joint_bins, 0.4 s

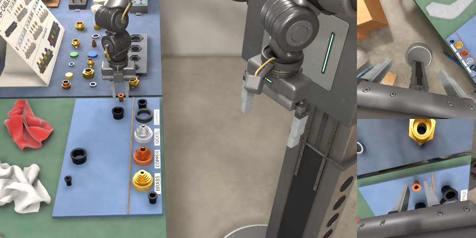R joints 71 85 -119 101 -43 -10 -134, 275 -589 48, 0 0 -100, -83 55 0, 34. L joints 133 23 -96 131 -70 36 -158, 362 136 465, 0 0 -100, 0 -100 0, 110. Torso joints 904. Camera 895 547 1020, -47 -60 -65, -80 60 2

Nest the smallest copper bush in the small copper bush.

128 128 128 128 129 128 127 21 128 128 128 128 128 128 128 255 128
